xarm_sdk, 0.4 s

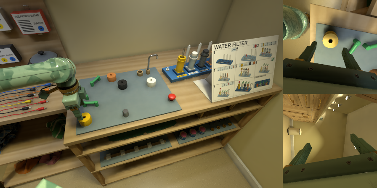R -190 -203 744, -79 54 29, 0 -47 88, 110. L 388 393 959, 0 0 -100, 84 53 0, 71. Base. Camera 127 26 1426, 67 23 -71, 33 -94 0
right.set_servo_cartesian([-190.5, -203.5, 744.3, 71.7, 22.0, -131.5])
right.set_gripper_position(850)
left.set_servo_cartesian([388.1, 392.8, 959.3, 179.8, -0.2, 122.3])
left.set_gripper_position(550)
base.move(0.0, 0.0, 0.0)

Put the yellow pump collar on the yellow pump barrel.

right.set_servo_cartesian([-190.7, -203.4, 744.3, 71.7, 22.0, -131.4])
left.set_servo_cartesian([390.6, 395.1, 939.2, 179.7, -0.1, 122.3])
